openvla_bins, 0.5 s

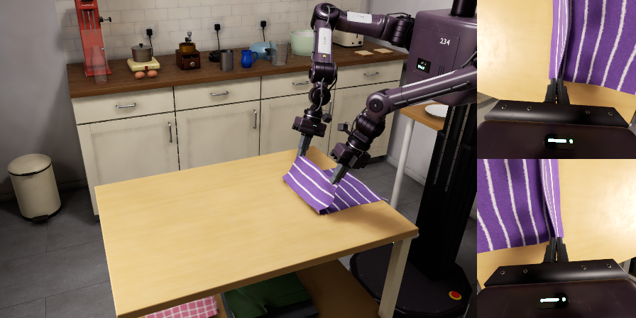R 223 -21 1470, -27 95 17, -86 -16 -48, 2. L 303 66 1304, -39 80 45, 87 16 48, 2. Base. Camera 1597, 0 -88 -47

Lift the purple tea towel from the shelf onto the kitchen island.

155 152 153 116 113 161 12 155 152 153 112 110 158 0 128 128 128
